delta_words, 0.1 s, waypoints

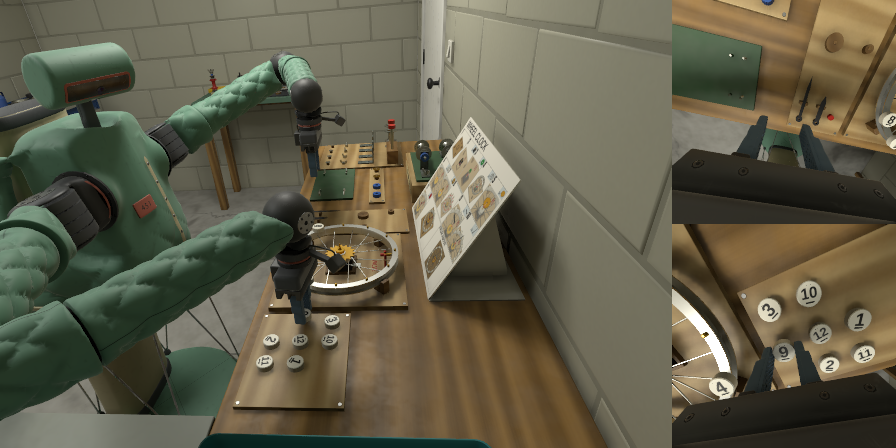R -108 526 620, 0 100 1, -23 1 -97, 29. L -98 430 1126, 0 100 0, -8 0 -100, 45. Base. Camera 559, -4 48 88, 100 8 0

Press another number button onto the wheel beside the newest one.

R right 4 up 39 away 14 tipaway 0 close 29 L left 1 up 1 tipaway 0 B500500500
